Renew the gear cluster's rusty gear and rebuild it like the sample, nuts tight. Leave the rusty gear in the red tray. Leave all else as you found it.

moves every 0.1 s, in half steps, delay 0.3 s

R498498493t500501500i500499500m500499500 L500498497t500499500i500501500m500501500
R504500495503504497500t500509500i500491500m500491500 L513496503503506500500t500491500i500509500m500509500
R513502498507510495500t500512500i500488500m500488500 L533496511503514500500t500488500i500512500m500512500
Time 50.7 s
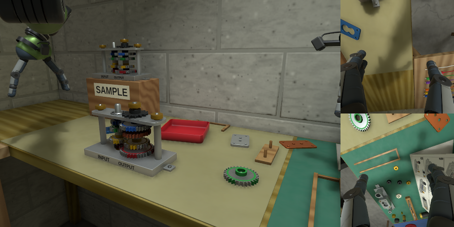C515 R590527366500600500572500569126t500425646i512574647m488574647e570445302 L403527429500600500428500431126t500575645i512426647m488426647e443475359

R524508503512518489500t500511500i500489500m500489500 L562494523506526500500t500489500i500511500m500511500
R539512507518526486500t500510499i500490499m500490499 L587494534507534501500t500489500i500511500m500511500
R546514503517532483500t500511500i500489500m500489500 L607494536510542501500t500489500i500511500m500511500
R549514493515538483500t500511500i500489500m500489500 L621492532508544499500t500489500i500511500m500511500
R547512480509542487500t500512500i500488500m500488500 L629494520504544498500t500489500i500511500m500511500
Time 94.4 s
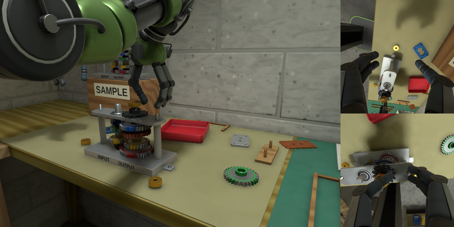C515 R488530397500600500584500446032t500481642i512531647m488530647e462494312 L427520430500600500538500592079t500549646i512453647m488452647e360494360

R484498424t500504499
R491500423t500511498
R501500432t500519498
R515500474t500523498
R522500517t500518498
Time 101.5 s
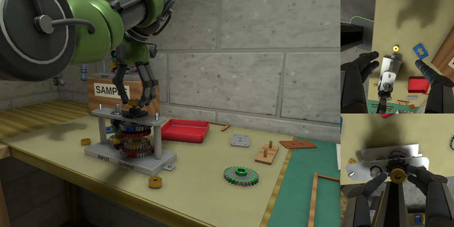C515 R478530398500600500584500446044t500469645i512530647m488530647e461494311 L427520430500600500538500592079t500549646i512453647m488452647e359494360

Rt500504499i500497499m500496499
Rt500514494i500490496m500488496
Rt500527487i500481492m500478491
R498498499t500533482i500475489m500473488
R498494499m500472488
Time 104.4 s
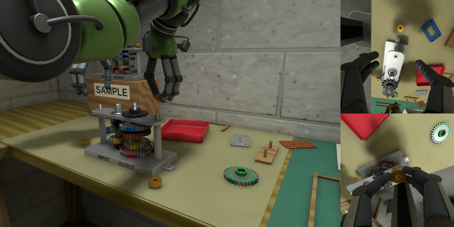C515 R497527394499600500562500421023t500480643i512519646m488521646e462494311 L450525416499600500545500589079t500549646i512453647m488452647e366495366

R540616490501520498500 L597522436498510499500t500498500i500502500m500502500
R525620493501512498500 L582526447501508498500t500494500i500504500m500504500
R512614495501508498500 L563534459501506498500t500498500i500502500m500502500
R505596497 L535538475t500492500i500506500m500506500
R500574500 L515540489498502499500t500501500i500499500m500499500
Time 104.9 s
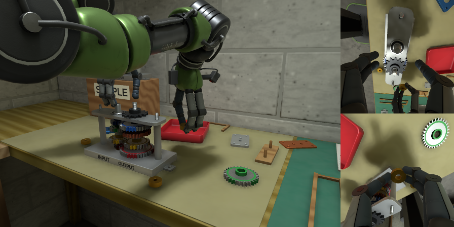C515 R511548392499600500542500409023t500480643i512519646m488521646e462494310 L472530402499600500552501586078t500548646i512453647m488453647e380493369

R497552500 L501528496t500502500i500499500m500499500
R496534499t500524489i500480492m500477490
Rt500508497i500493498m500492498
Rt500499500i500501500m500501500
Rt500498500i500502500m500502500
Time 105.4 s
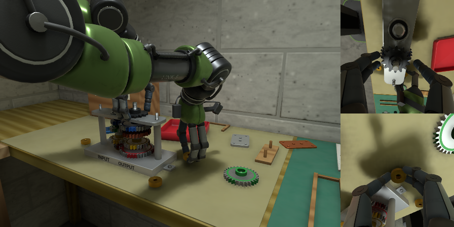C515 R512566391499600500540500408023t500480643i512519646m488521646e463494311 L479537398499600500554500584073t500545646i512455647m488455647e385492369

Rt500497500i500503500m500503500
Rt500497500i500504500m500504500
Rt500493501i500507500m500506500
hold
hold
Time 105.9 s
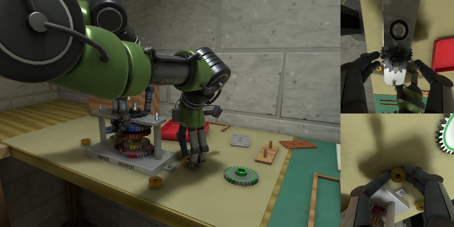C515 R512567391500600500540500408030t500477644i512522646m488524647e463494311 L479537398500600500554500584075t500546646i512455647m488455647e385493369

Rt500498501
hold
Ri500501501 Lt500492500i500508500m500508500
Lt500488500i500512500m500512500
Li500512500
Lt500488500i500499500m500499500
Lt500491498i500507499m500507499
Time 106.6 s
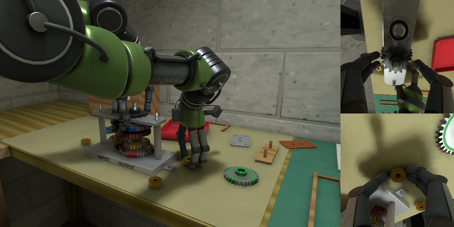C515 R512567391500600500540500408042t500470645i512529646m488530647e463494311 L478537398500600500554500584073t500545646i512456647m488456647e385493369

Lt500478493i500519496m500520496
Lt500467486i500533491m500533491
Lt500466486i500533491m500533491
L498498499t500465486i500536490m500533490
Lm500528493
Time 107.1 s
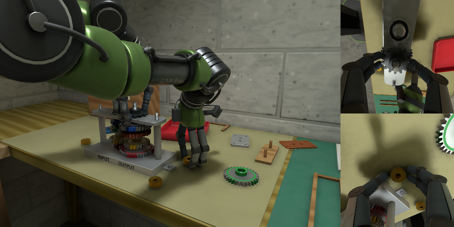C515 R512567391500600500540500408043t500470645i512530647m488530647e463494311 L478538398500600500554500584056t500534645i512461647m488461647e385493369

hold
hold
hold
R497480500t500496500i500504500m500504500 L498480499
R498458499 L498462499
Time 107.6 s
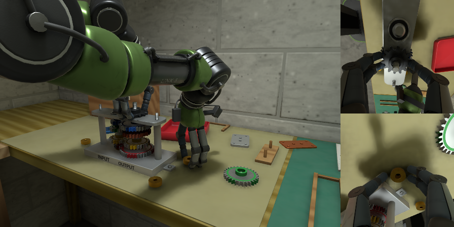C515 R512567391500600500540500408043t500470645i512530647m488530647e463494311 L479538398500600500554500584052t500532644i512461646m488466646e385493369

R501432493500496500500t500496500 L497446500
R502416483500494500500 L493442502500498500500
R506404466500490500500 L470452516500492500500
R510398453500488500500 L443468535500484500500
R512396444500488500500 L414484552500478500500
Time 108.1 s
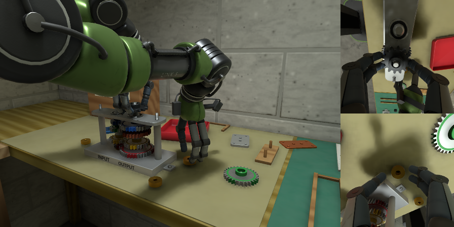C515 R512562391500600500540500408049t500466645i512533647m488533647e463494311 L479533398500600500554500584052t500532644i512461646m488466646e385492369

R512398441498488499500 L399494563500474500500
R512400441498488499500 L391500569500472500500
R514406445497488500500 L390504571502472501500
R511422454499490502500 L391514569502472501500
R509440465499492502500 L395528565502472501500
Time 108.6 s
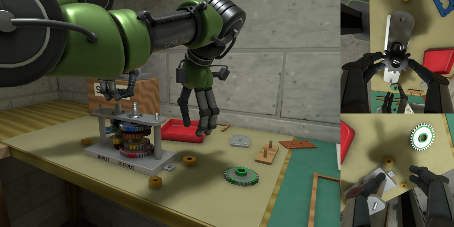C515 R515539381500600501548501412051t500466645i512533647m488533647e460495307 L465527407500600499542500591052t500532644i512461646m488466646e375494369

R506464478 L403550559502474501500
L414570552502478501500
R498494496 L430592543500482500500
L445608532500486500500
L464614519
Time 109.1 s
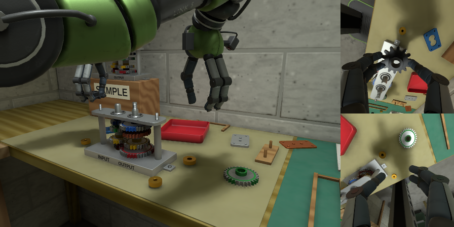C515 R517525373500600501553501415051t500466645i512533647m488533647e461494308 L445531420500600500525500597052t500532644i512461646m488466646e365495365

L478612510503496500500
L489594504503498500500
L494572500
L497550500
L498534499t500474492i500528494m500521495
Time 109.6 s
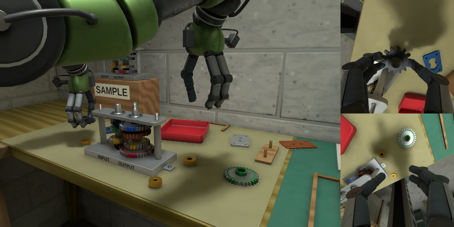C515 R517525373500600500553500415051t500466645i512533647m488533647e461494308 L434553427500600499515501599052t500532644i512461646m488466646e360494362

L498520499t500491498i500510499m500507499
Lt500501500i500499500m500499500
Lt500502500i500498500m500498500
Lt500502500i500497500m500497500
Lt500503500i500496500m500496500
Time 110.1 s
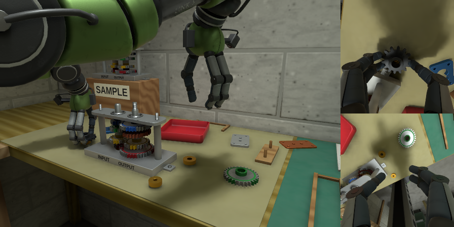C515 R517525373500600500553500415051t500466645i512533647m488533647e461494308 L433565427500600500515500599053t500533644i512461647m488466646e360494362

Lt500512501i500491500m500489500
Lt500513501i500493500
Lt500509501i500498500m500493500
Lt500503500i500502500m500498500
hold
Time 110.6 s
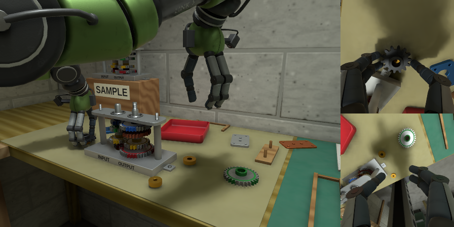C515 R517525373500600500553500415051t500466645i512533647m488533647e461494308 L433565427500600500515500599064t500539644i512455647m488460647e360494362

Lt500499500
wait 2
L500476497
L505452494500502500500t500498500i500502500m500502500
L531436477500510500500t500495500i500503500m500504500
L560432457500520500500t500498500i500502500m500502500
L586432442500526500500t500493500i500505500m500505500
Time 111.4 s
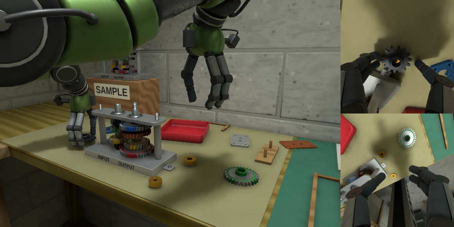C515 R517525373500600500553500415051t500466645i512533647m488533647e461494308 L433565427500600500515500599076t500547645i512454647m488454647e360494362

L596434433500528500500t500501500i500501500m500499500
L602438430498530499500m500499500
L603438428498530499500
L603438428498530499500i500499500
L599438430499530502500
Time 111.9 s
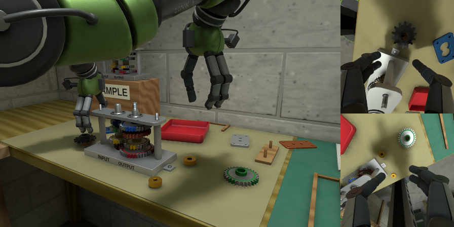C515 R517525372500600500553500415051t500466645i512533647m488533647e461494308 L446551419500600501528499596067t500542645i512458647m488458647e363494364

L591450436499528502500i500499500
L576468444498524499500t500499500i500501500m500501500
L549498463t500495500i500503500m500503500
L523522480t500499500i500501500m500501500
L505526494500502500500t500494500i500504500m500504500
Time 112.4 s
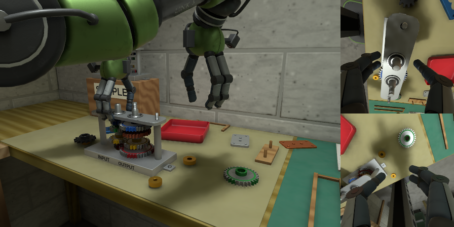C515 R517525372500600500553500415051t500466645i512533647m488533647e461494308 L468538404499600501548500588071t500545645i512457647m488456647e376494368

Lt500501500i500499500m500501500
Li500499500
Lt500496500i500504500m500504500
Lt500488500i500512500m500512500
hold
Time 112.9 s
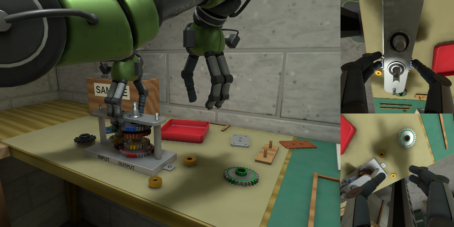C515 R517525372500600500553500415051t500466645i512533647m488533647e461494308 L474540400500600500554500584065t500541645i512459647m488459647e381493368

Lt500496499i500504499m500504499
Lt500484496i500511497m500512497
Lt500470490i500522494m500523494
Lt500462484i500529491m500530491
Lt500464485
Lt500463485i500531491m500532491
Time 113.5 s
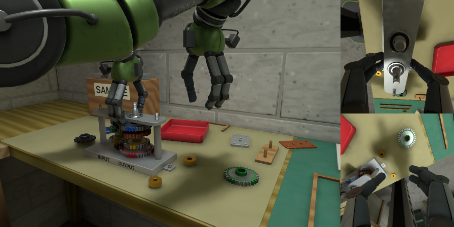C515 R517525372500600500553500415051t500466645i512533647m488533647e461494308 L474541400500600500554500584051t500534645i512466646m488466646e380493368

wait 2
L498494499
L497490500
L497486500
L498484499
L497486497t500465486i500530491m500531490
hold
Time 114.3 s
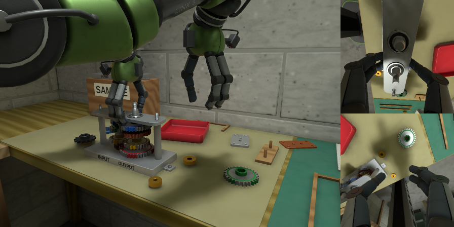C515 R517525373500600500553500415051t500466645i512533647m488533647e461494308 L474541400499600500554500584049t500532644i512466646m488466647e380493368

hold
hold
L497492500498500496500
L497490500495500493500
L497488500494500492500
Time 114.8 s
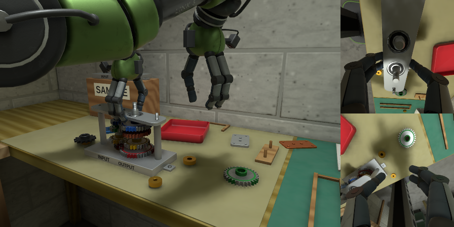C515 R517525373500600500553500415051t500466645i512533647m488533647e461494308 L474539400499600500554500584049t500532644i512466646m488466647e381493368

L497488500494500489500
L497488500495500490500
L497488500495500490500
hold
hold
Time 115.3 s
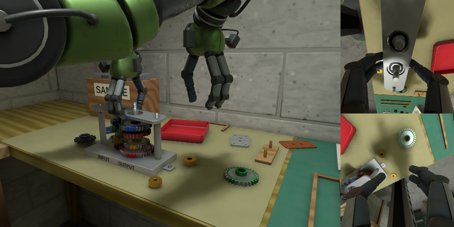C515 R517525372500600500553500415051t500466645i512533647m488533647e461494308 L474538400503600498554500584049t500532644i512466646m488466647e379494368

hold
L498492499500500506500
L498482499501500511500
L500464497
R494498500 L498448499
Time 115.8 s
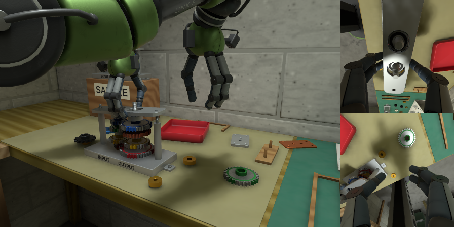C515 R517525372500600500553500415051t500466645i512533647m488533647e461494308 L474537400507600496554500584049t500532644i512466646m488466647e377494368

R481498510 L494434500
R462500522500504500500 L483430507499498502500
R437502538500506500500 L456444525499496502500
R415502551500510500500 L428466546500492500500
R403502559501510498500 L400488562500490500500
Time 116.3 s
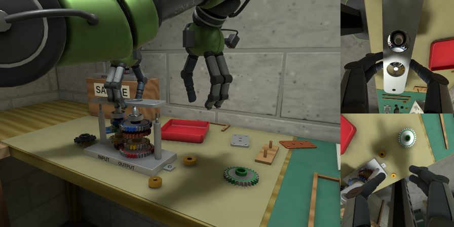C515 R516525373500600500553500415051t500466645i512533647m488533647e460494307 L474528400503600496554502584049t500532644i512466646m488466646e381493369

R395502562501512498500 L390496568500490500500
R393504563501512498500 L385500570500490500500
R393506563500512500500 L387500571502490501500
R399514563502510501500 L387502571502490501500t500467488i500524493m500533490
R407526557502510501500t500501500i500499500m500499500 L388502569502488501500t500469489i500522494m500531490
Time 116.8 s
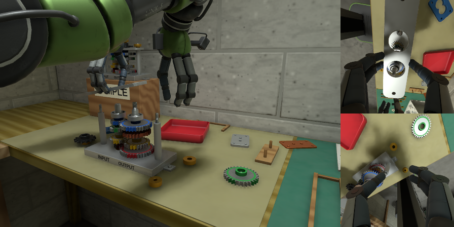C515 R498526385500600500547499412051t500466645i512533647m488533647e456494303 L457523411503600495549503587048t500532644i512468646m488466647e370494367

R430544543t500505499i500496499m500496499 L390502568502488501500t500470490
R456558525t500501500i500499500m500499500 L393502563502490501500t500471490i500521494m500530491
R481558510503502500500t500506499i500495499m500496499 L411500552502492501500i500520494m500529491
R493550502t500499500i500501500m500500501 L432500541502494501500t500472491
R498532499i500501500 L459498522i500519495
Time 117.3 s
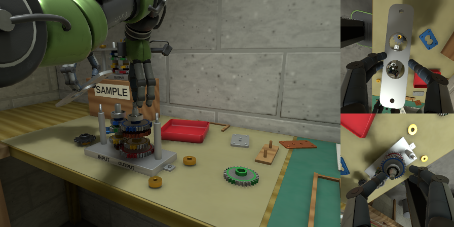C515 R480530396500600499541499409049t500467645i512533647m488532646e457494302 L436524425503600495542503591047t500531644i512470646m488465647e361494362

R500516497 L481498510t500473492m500528492
R500504497500500500500i500501500m500501500
hold
hold
hold
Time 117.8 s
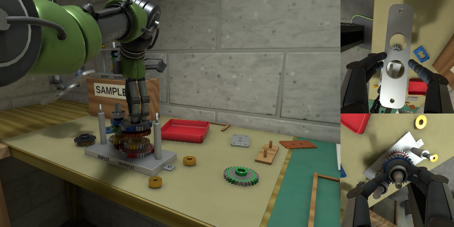C515 R478539398500600500540500408046t500468645i512532646m488531647e457494301 L423524433503600496539503592047t500531644i512470646m488465647e359494358

Rt500508500i500492500m500491499
Rt500511500i500488500m500488499
Rt500511500i500488500m500488500
Rt500506499i500495499m500495499 Lt500474492i500518495m500527492
Rt500519492i500487495m500485495
Rt500532484i500477490m500475489
Rt500533482i500475489m500473488
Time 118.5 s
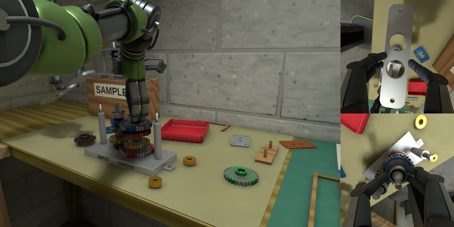C515 R478539398500600500540500408033t500474646i512524647m488525647e457494301 L423524433502600496539503592047t500531644i512470646m488465647e359494358

Rt500534482i500472488m500470487
Rt500528487i500475491m500473490
Rt500523491i500479493m500477492
hold
hold
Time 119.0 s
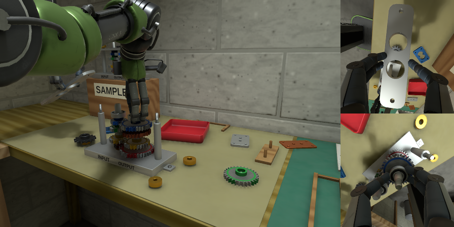C515 R478540398500600500540500408030t500477644i512524646m488525646e457494301 L423524433502600496539503592047t500531644i512470646m488465647e359494358

R500480497
R498462499
R498444499t500526489i500478492m500476491
R498432499t500529487i500476491m500474490
R501424498t500532484i500473489m500471488
R508432499t500534483i500472488m500469487
R536470505t500529487i500475491m500473490
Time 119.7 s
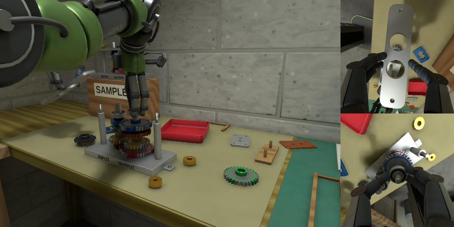C515 R478534398500600500540500408030t500477644i512524646m488524646e457494301 L423524434502600496539503592047t500531644i512470646m488465647e359494358

R564516512t500527488i500477491m500474490
R586558514t500530486i500474490m500472489 L500498500
R592580517t500533483i500471488m500469487
R592590514
R589592514
